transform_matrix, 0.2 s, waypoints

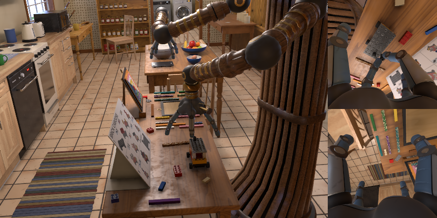R 259 -852 1074, 0 0 -100, 98 18 0, 195, tips 0 -110 179, 109 0 179, 0 109 179, -109 0 179. L 529 52 917, 0 0 -100, 51 86 0, 10, tips 0 14 179, 116 0 177, 0 -16 178, -116 0 177. Base. Camera 1150 1199 1598, -36 -85 -39, -91 41 -4
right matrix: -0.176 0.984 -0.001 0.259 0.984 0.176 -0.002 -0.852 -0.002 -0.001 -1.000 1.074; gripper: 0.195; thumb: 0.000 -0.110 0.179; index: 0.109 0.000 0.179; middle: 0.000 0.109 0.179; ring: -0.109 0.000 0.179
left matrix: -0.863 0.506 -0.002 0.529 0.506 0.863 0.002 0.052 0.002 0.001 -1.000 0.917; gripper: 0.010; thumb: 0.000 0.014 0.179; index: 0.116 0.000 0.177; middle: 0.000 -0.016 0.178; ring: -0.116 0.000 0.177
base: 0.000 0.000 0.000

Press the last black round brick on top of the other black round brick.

right matrix: -0.190 0.982 -0.004 0.260 0.982 0.190 0.000 -0.852 0.001 -0.004 -1.000 1.074
left matrix: -0.892 0.452 -0.010 0.501 0.452 0.892 -0.002 0.028 0.008 -0.006 -1.000 0.909; gripper: 0.000; thumb: 0.000 0.004 0.173; middle: 0.000 -0.002 0.171; ring: -0.117 0.000 0.177
